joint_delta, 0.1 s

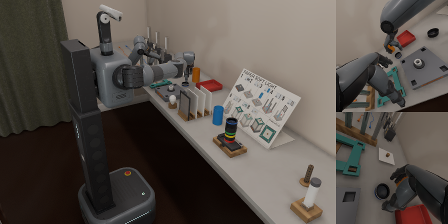R joints 84 8 -78 47 84 -45 4, 689 164 65, 0 -2 -100, 60 80 -1, 70, tips 16 3 124, 27 90 125, 6 90 125, -13 40 67. L joints 14 22 -11 143 14 -115 29, 458 208 169, 0 0 -100, -100 0 0, 96, tips 17 13 122, 29 -106 123, 6 -107 125, -18 -107 121. Torso joints 592. Base. Camera -453 -1362 902, 47 72 -51, 84 -54 0

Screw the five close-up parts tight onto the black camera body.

R496483508470513504464501t500500500i500500500m500501500r500500500 B500500500
